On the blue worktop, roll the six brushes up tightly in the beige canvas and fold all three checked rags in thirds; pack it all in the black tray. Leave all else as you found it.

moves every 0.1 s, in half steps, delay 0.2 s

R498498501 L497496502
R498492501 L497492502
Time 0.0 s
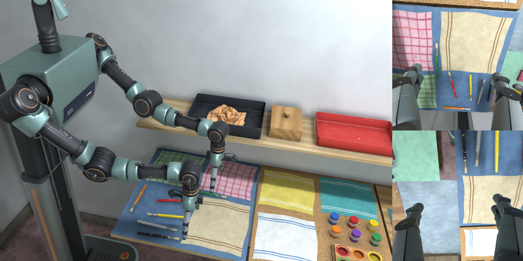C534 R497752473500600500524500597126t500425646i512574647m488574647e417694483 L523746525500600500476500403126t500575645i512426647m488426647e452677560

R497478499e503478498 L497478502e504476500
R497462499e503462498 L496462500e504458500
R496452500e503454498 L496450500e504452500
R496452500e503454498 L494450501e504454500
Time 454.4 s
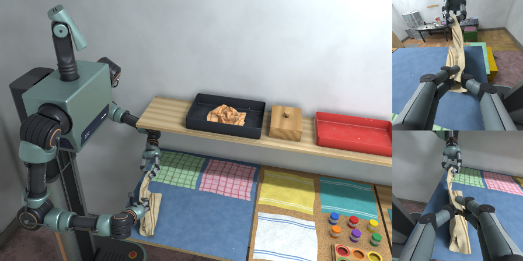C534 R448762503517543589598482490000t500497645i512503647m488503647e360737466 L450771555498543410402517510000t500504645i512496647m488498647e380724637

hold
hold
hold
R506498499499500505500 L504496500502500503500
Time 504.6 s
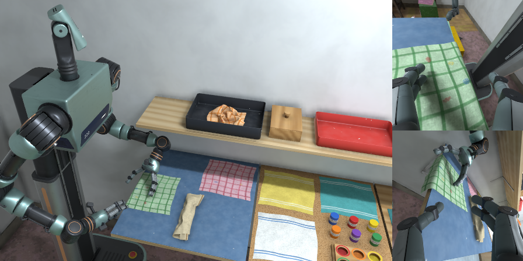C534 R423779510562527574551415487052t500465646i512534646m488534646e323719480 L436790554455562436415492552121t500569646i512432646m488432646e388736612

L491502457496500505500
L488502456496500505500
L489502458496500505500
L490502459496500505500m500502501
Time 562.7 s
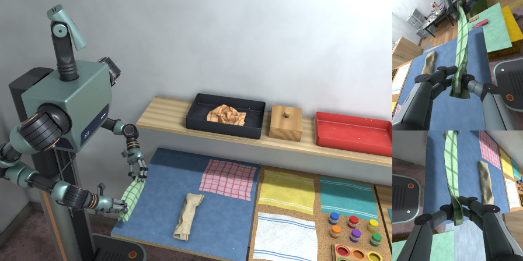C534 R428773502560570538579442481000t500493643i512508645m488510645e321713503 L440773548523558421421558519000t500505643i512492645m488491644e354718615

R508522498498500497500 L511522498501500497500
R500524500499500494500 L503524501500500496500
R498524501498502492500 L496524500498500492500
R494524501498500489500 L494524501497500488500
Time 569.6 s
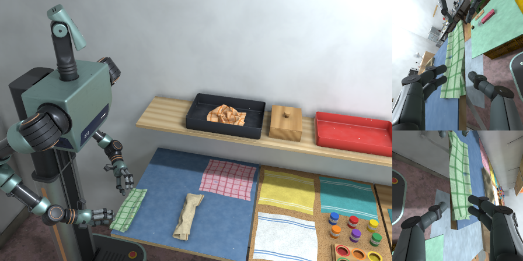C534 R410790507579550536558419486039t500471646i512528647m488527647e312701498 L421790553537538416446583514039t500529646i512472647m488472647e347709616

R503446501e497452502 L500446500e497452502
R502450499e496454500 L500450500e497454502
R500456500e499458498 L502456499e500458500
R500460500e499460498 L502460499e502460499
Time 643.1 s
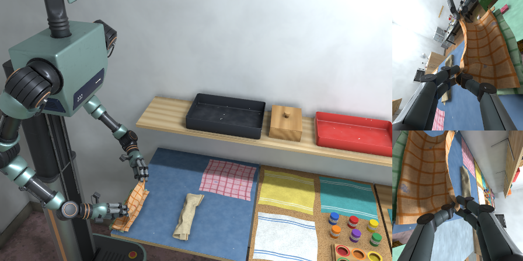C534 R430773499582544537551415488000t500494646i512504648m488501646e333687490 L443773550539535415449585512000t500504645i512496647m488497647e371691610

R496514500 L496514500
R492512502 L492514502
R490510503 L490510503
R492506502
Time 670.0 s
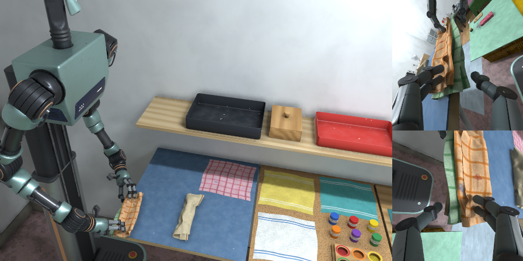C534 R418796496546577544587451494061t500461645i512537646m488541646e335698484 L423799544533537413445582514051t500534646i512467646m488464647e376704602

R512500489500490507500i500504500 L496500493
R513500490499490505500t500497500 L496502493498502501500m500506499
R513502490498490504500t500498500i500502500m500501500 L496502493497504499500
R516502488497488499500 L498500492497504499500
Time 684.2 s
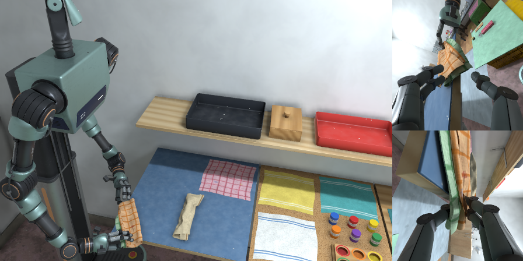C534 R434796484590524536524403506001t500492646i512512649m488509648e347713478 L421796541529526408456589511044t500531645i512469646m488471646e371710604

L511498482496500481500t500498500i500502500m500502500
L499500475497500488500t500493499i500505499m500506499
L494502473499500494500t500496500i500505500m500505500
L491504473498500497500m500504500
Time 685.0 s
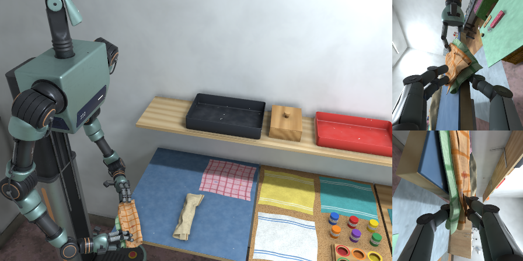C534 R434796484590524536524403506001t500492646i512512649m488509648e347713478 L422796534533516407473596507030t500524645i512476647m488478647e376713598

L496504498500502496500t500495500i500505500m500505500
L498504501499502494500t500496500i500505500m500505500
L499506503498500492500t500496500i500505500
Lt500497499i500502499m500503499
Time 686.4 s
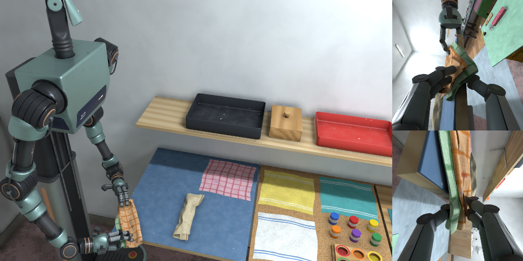C534 R434796484590524536524403506001t500492646i512512649m488509648e347713478 L421797532533513407479598506012t500516645i512489645m488483647e380714597

Li500495503m500504499
Lt500499500i500498501m500505499
Li500501500m500506499
hold
Lm500507498
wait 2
Lt500498499m500508497
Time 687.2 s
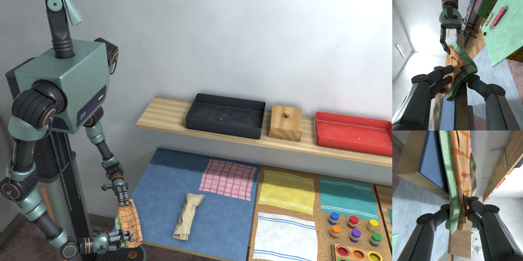C534 R434796484590524536524403506001t500492646i512512649m488509648e347713478 L421797532533512407479598506014t500516646i512486647m488484647e380714597

hold
hold
Lt500497499m500509497
hold
hold
Lm500510496
hold
Lt500496499
Lm500511496
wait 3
Lm500512496
Lt500495498m500512495
hold
Lm500513495
Li500501500m500511496
R498502501499500503500 L500498500i500503499m500506498
R498500501 L500496500500500504500t500493497i500505498
R496498500499502505500 Lt500490496i500506497m500508497
R490496499498506508500 Li500505498
R484494500496508509500 Lt500489496i500504499
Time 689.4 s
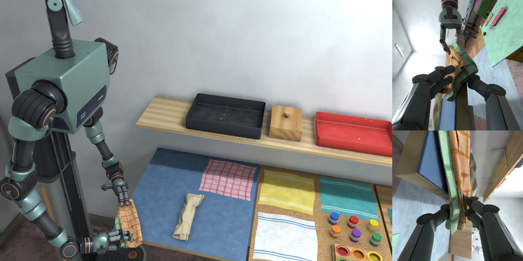C534 R434796484590525536525403506001t500492646i512511649m488509648e345712478 L421797532533514407478597506013t500517646i512489646m488484647e379714597

R477494500497512511500 Li500504499m500509497
R471494498499516510500
R468494500500518512500
R466494501498520513500 Li500502499m500508497
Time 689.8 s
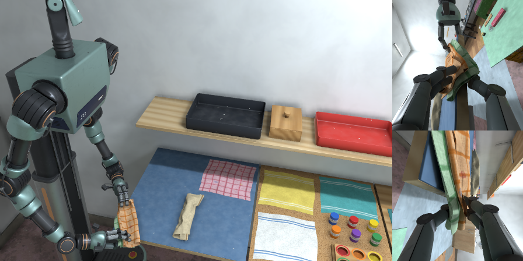C534 R430795484590532529532405505000t500492646i512510649m488509648e337708481 L421797532533514407478597506012t500517646i512491645m488484647e379714597

R467496503499520510500 Lt500497500i500495502m500503500
R467498503501520509500 Li500494502
R467498503501520509500 Lt500496499i500493502m500504499
R471498505501518509500 Li500498501m500505499
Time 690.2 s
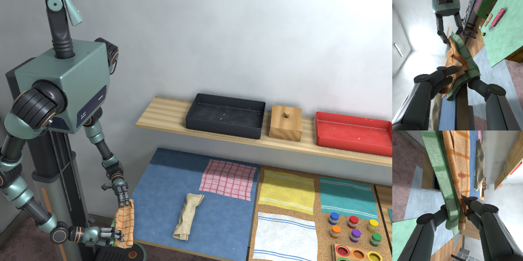C534 R423795484590540516540409500000t500492646i512510648m488509648e330703487 L421797532533513407478597506013t500517646i512489646m488484647e378714597

R473498506501516509500 Lt500495498
R478498506502514508500 Lt500494498m500505499
R483500503501510506500 Lm500506498
R489500502500506504500 Lt500493498
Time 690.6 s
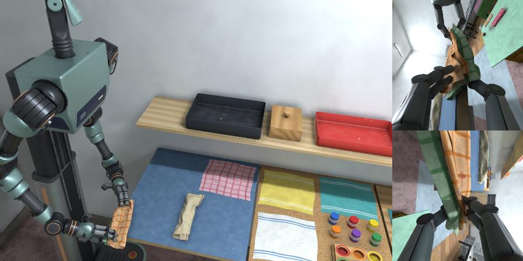C534 R416794485589546504546412494000t500492646i512510648m488509648e325699493 L421797532533513407478597506015t500517647i512486647m488484648e379714597

R494498501500504504500 Lt500493497
R498498501502502503500 Lt500492497m500507497
hold
Lm500508497
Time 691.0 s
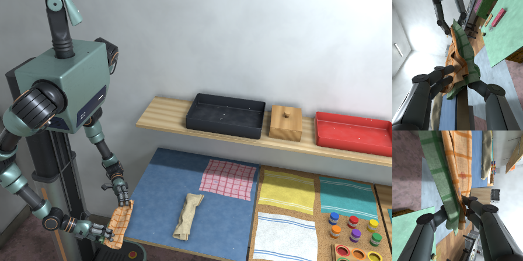C534 R414794485587549500549413491000t500492646i512509648m488509648e324697494 L421797532533513407478597506015t500517646i512486647m488485648e379714597

Lt500491496
hold
Lt500490496m500509497
hold
Lt500489496
Lm500510497
Lm500510496
Lt500488495m500511496
hold
Lt500487495
Lm500512496
Lt500486495
hold
Lt500485494m500513495
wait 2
Lt500485494m500514495
Lt500484493
Lm500515494
hold
Lt500488495i500504499m500511496
L500498500t500495498i500506499m500504498
L498500501t500498499m500502499
L497500502i500505500
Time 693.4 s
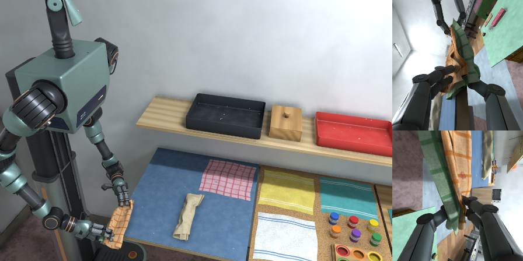C534 R414794485587549501549413491000t500492646i512509648m488509648e324697494 L421797532533514407478597506013t500517646i512489647m488485647e379714597

L497498502i500505500m500501499
Li500505500
Li500505500m500501500
Li500505500
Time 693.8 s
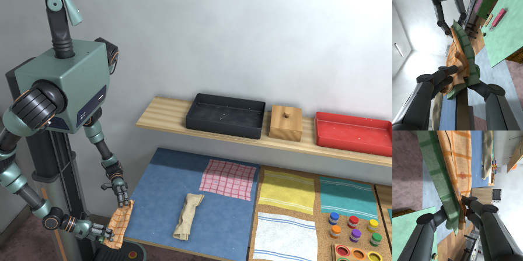C534 R414794485587549501549413491000t500492646i512509648m488509648e324697494 L420797532533513407478597506009t500515645i512494647m488484647e378714597

Li500501500m500501500
Lt500494498i500504497m500505498
Lt500495500i500504499m500506499
Lm500506500
L500500500t500496501i500501500
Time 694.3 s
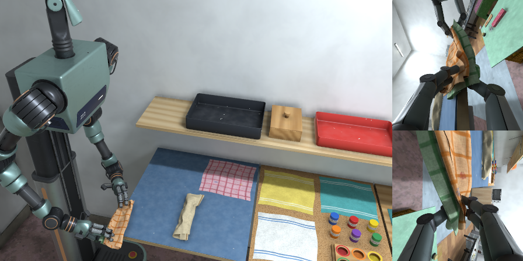C534 R414794485587549501549413491000t500492646i512509648m488509648e324697494 L420797532533513407478597506006t500513645i512496647m488485647e378714597

Lt500495500i500501499m500507499
Lt500493500m500503499
R502500499 Lt500493499
hold
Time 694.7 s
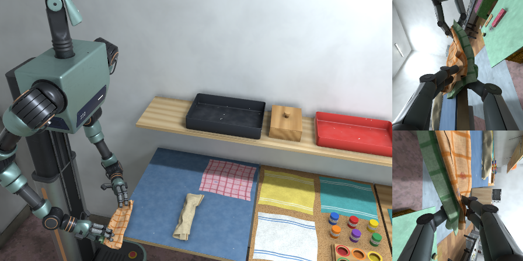C534 R414794485587549501549413491000t500492646i512509648m488509648e324697494 L420797532533513407478597506004t500511647i512494648m488486648e378714597

R502498499 L500498500t500491496i500509497m500510497
R500488500e500490500 L500488500t500486493i500514494m500515495e498488501
R500472500e500472500 L500472500t500482490i500518492m500518493e500472500
R500458500e500458500 L502458499e497458499
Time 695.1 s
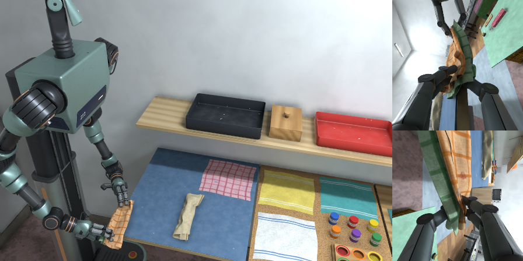C534 R414794485587549501549413491000t500492646i512509648m488509648e324696494 L420796532533513407478597506002t500508647i512492648m488486648e377713597

R501450502e496454500 L502450499e491454501
R501446502e494452501 L502446499e488452503
R500454500e497456499 L500452500e496456500
R502466499e505464497 L500466500e511464498
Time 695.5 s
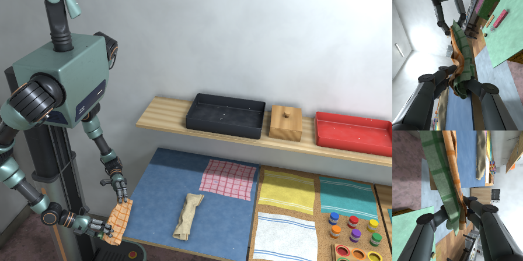C534 R414784485587549501549413491000t500492646i512509648m488509648e323686495 L420787532533513407478597506000t500508646i512492649m488490647e376703597

R502480499e510476497 L503480501e519474496
R502494499 L503494501
hold
hold
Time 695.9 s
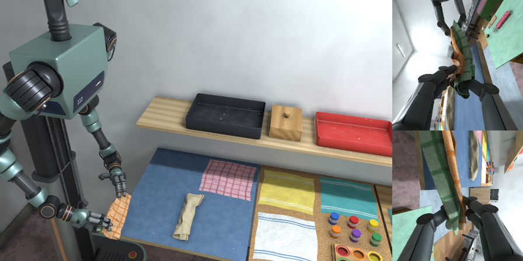C534 R414778485587549501549413491000t500492646i512509648m488509648e324681494 L420780532533513407478597506000t500508646i512492649m488490647e378698597

hold
hold
hold
hold
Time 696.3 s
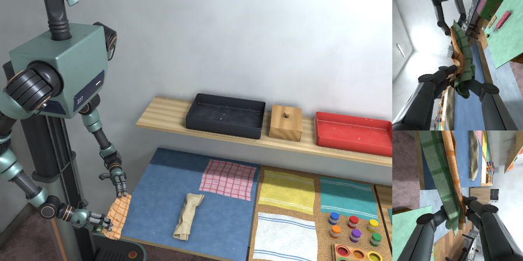C534 R414778485587549501549413491000t500492646i512509648m488509648e324681494 L420781532533513407478597506000t500508646i512492649m488490647e378698597

hold
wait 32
R505490501500498500500 L504490502500498500500
R511480503500496500500 L507480505500496500500
R514476504 L507476505498496501500
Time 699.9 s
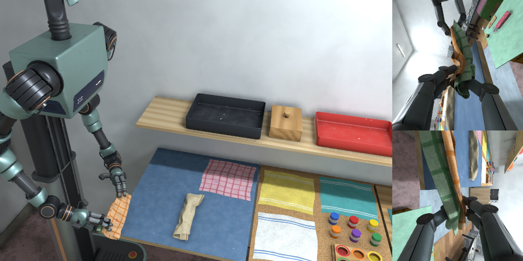C534 R414778485587549501549413491000t500492646i512509648m488509648e324681494 L420780532533513407478597506000t500508646i512492649m488490647e377697597

R514476504502496499500 L507476505498496501500
R516474504501496497500 L510474506500496500500
R516472504501496497500 L512472505500496500500
R517470506502496499500 L513470506498494501500
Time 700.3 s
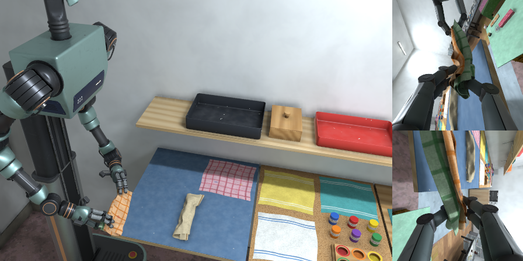C534 R417773486587549504549413492000t500492646i512509648m488509648e322679495 L422775533536513407477597505000t500508646i512492649m488490647e371695599

R519468505502496499500 L511466507498494501500
R519466505502496499500 L511464507498494501500
R520464507502496499500 L514462508498494501500
R523460508501494497500 L514460508499494503500
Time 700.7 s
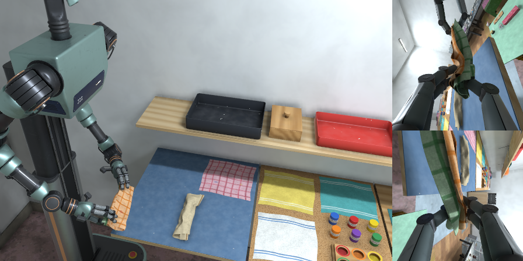C534 R421767487588548507548413492000t500492646i512509648m488509648e320677496 L424769535539513409476597503000t500508646i512492649m488490647e365691600

R526458508502494496500 L515458510499494503500
R527456507503494498500 L517454509498492501500
R528452509503492498500 L518450511498492501500
R531448510502492496500 L518444511498492501500
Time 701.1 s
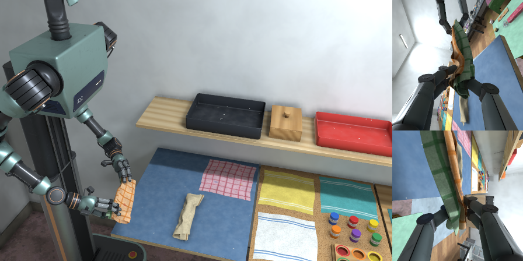C534 R425758489588546511547412493000t500492646i512509648m488509648e319675497 L427760537543513411474597502000t500508646i512492649m488490647e358687602

R532444511502492496500 L519442512498492501500
R532442511503492498500 L517438513498490501500
R531438514504490495500 L517434513499490503500
R530436515504488495500 L513430515499490503500
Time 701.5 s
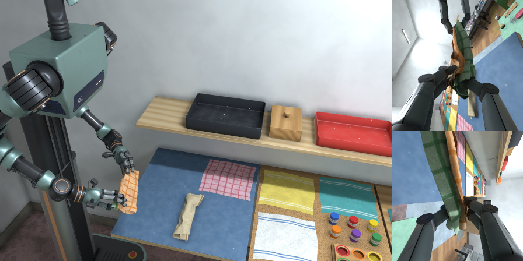C534 R432746491588544517546411494000t500492646i512509648m488509648e318674498 L431748539548512413473596499000t500508646i512492649m488490647e351681603

R528434516506488494500 L510424517499490503500
R524434518507486492500 L504416519501490502500
R522436522507484489500 L502414520501492502500
R528436521507484489500 L508412518503494501500
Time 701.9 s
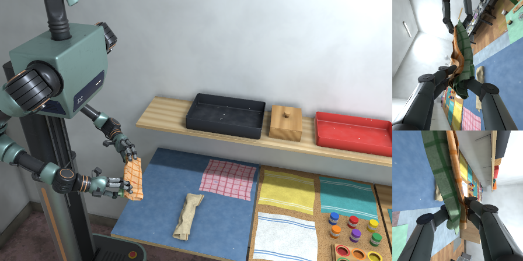C534 R438732495588540526543410495000t500492646i512509648m488509648e318674499 L434732543554514417471596497000t500508646i512492649m488490647e342671605

R541436515507484492500 L521414513
R567446503504488495500 L553432499503496498500
R586460489502494499500 L581456488505496497500
R585476483 L583476484503496498500
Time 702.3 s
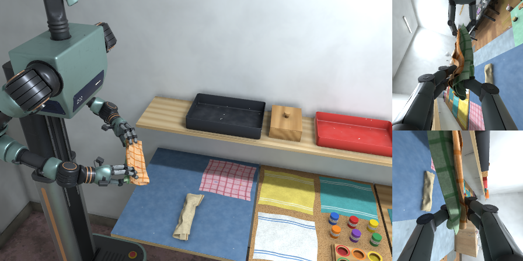C534 R445719499587533538537407495000t500492646i512509648m488509648e323680497 L437713546557516419471596499000t500508646i512492649m488490647e338664607

R570486485501498502500 L568488486502496499500
R558490489 L556490488502496499500
R555490491498498501500 L551490489
R555488491498498501500 L552492490503498501500
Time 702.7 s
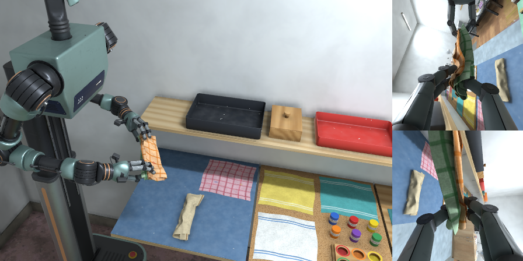C534 R462714496586533540538408495000t500492646i512509648m488509648e337691494 L453709543559517421472596500000t500508646i512492649m488490647e345675603

R556492493498496501500 L552496493502496503500
R559492491498496501500 L553498492502496503500
R561492490499496503500 L554498489501496506500
R571486491498492504500 L561498490500496516500
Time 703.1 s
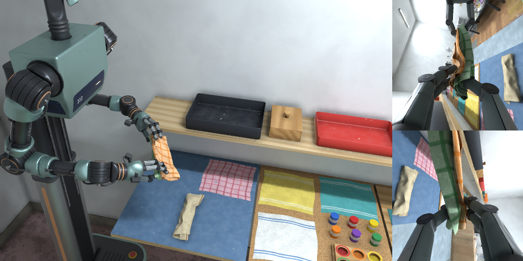C534 R474712495584534541538408497000t500492646i512509648m488509648e350697491 L465707541561519423471596501000t500508646i512492649m488490647e354683600

R578482494495490503500 L564498491501494525500
R567482496495490503500 L555498496502492527500
R547486498497492502500 L540498498500494523500
R535488501496492500500 L529498497499496522500
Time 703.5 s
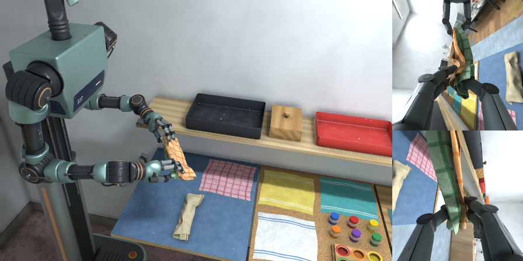C534 R490709493581537545540409502000t500492646i512509648m488509648e369702486 L478707539561527425459591500000t500508646i512492648m488490647e366692597

R531486501496492500500 L522498499498494520500
R529486502497492502500 L521498500498494520500
R532488503497494502500 L522498499499494522500
R533488504497494502500 L523498500499494522500
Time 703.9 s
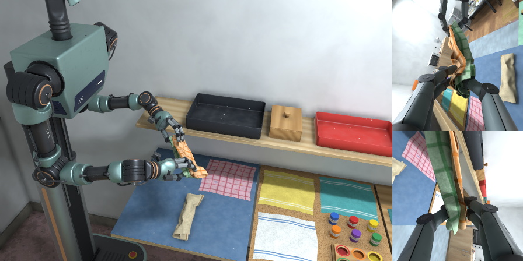C534 R498707493578539549541409507000t500492646i512509648m488509648e380702483 L485707539558536427445583497000t500508646i512492648m488491647e374696596

R533488504497492502500 L522496501498494520500
R531490505497492502500 L520496502498494520500
R529492506497492502500 L518496503498494520500
R529490506496490500500 L518496503498494520500
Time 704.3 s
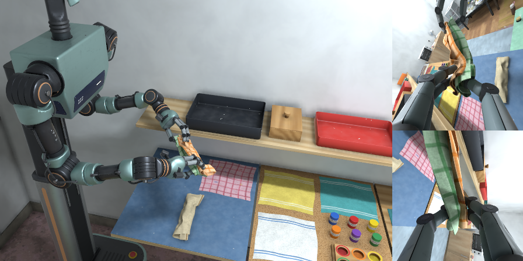C534 R506705494574542552542410512000t500492646i512509648m488509648e389701483 L490708539555544429432573493000t500508646i512492648m488491647e383699596

R532490507497490502500 L520496502498492520500
R543488514497488502500 L526492506498488524500
R556484521495484503500 L533486509496484530500
R558478524494484506500 L533480513499482531500
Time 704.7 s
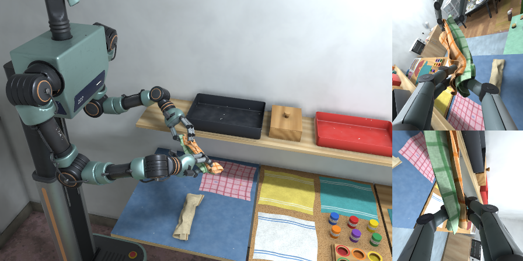C534 R513704496569544557543411517000t500492646i512509648m488509648e401699482 L495707539552551431422562488000t500508646i512492648m488491647e392701596

R555474528494484506500 L530474515500480528500
R549470529496484505500 L525468515499480526500
R542468529496486505500 L521468516500482523500
R538466529496488505500 L516466516500484521500
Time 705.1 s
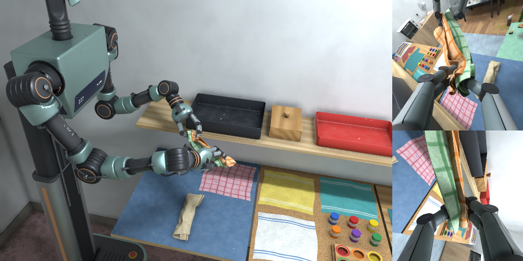C534 R526699501560549563543414526000t500492646i512509648m488508648e418691482 L502703542548561437413543475000t500508646i512492648m488491647e406702595

R535468528496490505500 L513468515501486518500
R533470529498490504500 L514468517501486518500
R530472529498490504500 L513470515501486518500
R527474526498492504500 L510472513502488515500
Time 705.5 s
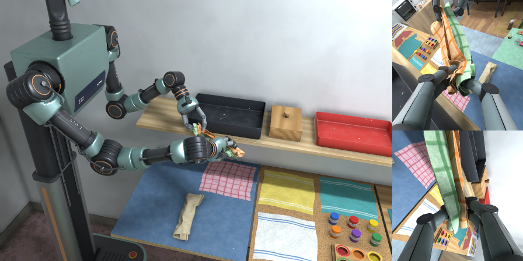C534 R535693508553553567544416532000t500492646i512509648m488508648e430682483 L507697545546569443411530465000t500508646i512492648m488491647e418701596

R523474524498492504500 L508472514503490512500
R518476522498492504500 L505472513502490511500
R515476521498494504500 L503474512502490511500
R515478521499494503500 L503476512501490509500
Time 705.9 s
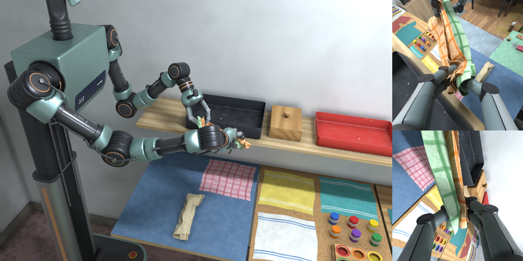C534 R541688514546556569544418537000t500492646i512509648m488508648e438674484 L510691549543574448412521457000t500508646i512492648m488491647e428699597

R514480520498494501500 L503478512501492509500
R511482519498494501500 L502478511501492509500
R510482517499494503500 L501480509502492508500
R509482516499496503500 L501480509502494508500
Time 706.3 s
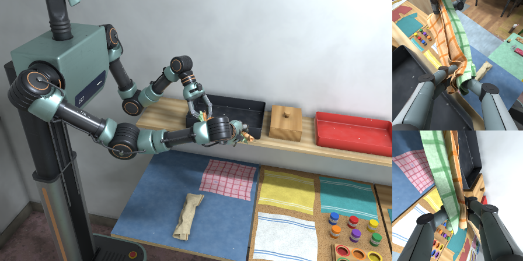C534 R544684519542557570544419540000t500492646i512509648m488508648e443668485 L511686551541577451414515451000t500508646i512492648m488491647e434697598

R506484515499496503500 L500482507501494506500
R506486515499496503500 L498482508501494506500
R506486515498496501500 L498482508501494506500
R502490508498498501500
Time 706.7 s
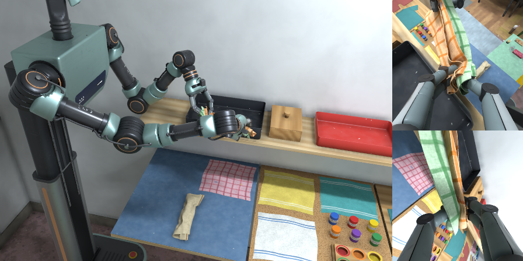C534 R547681523538559572544421542000t500492646i512509648m488508648e447661485 L512683553539580454416511447000t500508646i512492648m488491647e439695598

L498496501
hold
hold
hold
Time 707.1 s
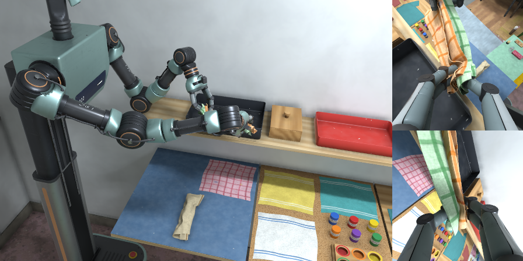C534 R548680525536560572544422543000t500492646i512509648m488508648e448659486 L512681554538581455417509445000t500508646i512492648m488491647e441694598

L496498500
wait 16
B501500502
B502499505
B503499508
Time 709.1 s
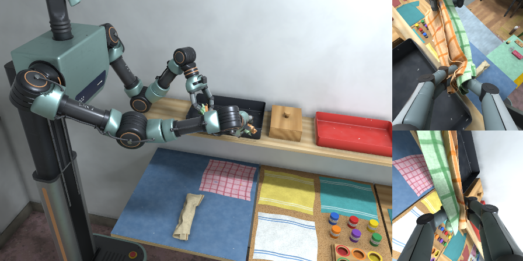C534 R548680524536560572544421543000t500492646i512509648m488508648e448659486 L512681554538581455417509445000t500508646i512492648m488491647e440694598

B503499510
B504499511
B505498513
B506498515
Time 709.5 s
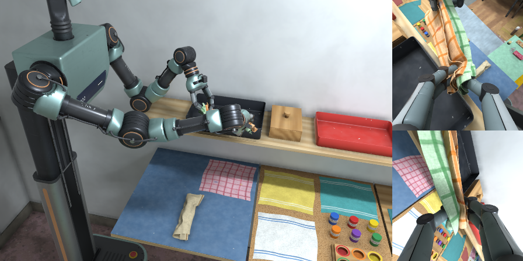C534 R549680528534560573543421544000t500492646i512509648m488508648e451659487 L513681557539581456418509443000t500508646i512492648m488491647e440694599

B506498515
B506498516
B506497517
B507497518
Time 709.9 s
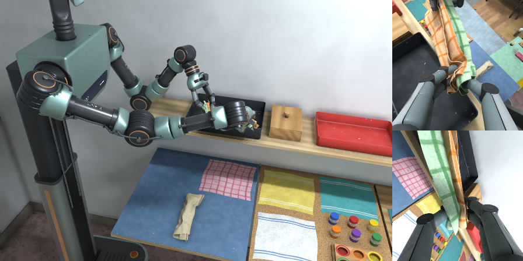C534 R552680534531560574541421546000t500492646i512509648m488508648e456659489 L514681562541581458421509440000t500508646i512492648m488491647e440694601

B507498517
B506498516
B505498515
B505498514
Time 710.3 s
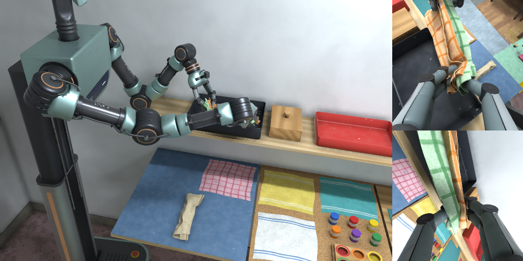C534 R555680542527560575539421548000t500492646i512509648m488508648e461659492 L515681567543581460424509436000t500508646i512492648m488491647e439694602

B505499512
B504499510
B503499508
B502499506
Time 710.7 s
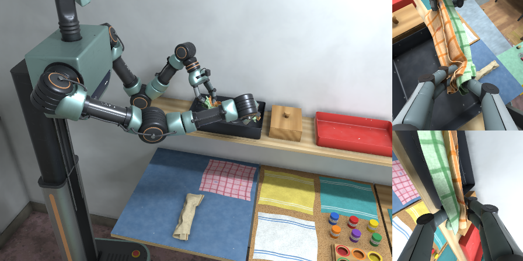C534 R556680548524560576537421550000t500492646i512509648m488508648e464659494 L516681572545581462427509433000t500508646i512492648m488491647e439694604

B501499504
B501499503
B505498512
B511497528
